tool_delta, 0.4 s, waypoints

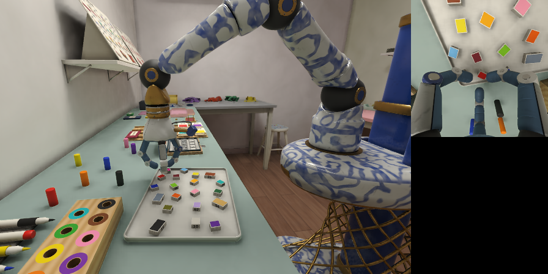R -121 243 502, 1 100 0, -68 0 -73, 28, tips 0 -22 133, 19 11 133, -19 11 133. Base. Camera 277, 0 29 96, 100 0 0

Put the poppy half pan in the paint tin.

R499498519499499498500t500499500i500500500m500500500 B500500500
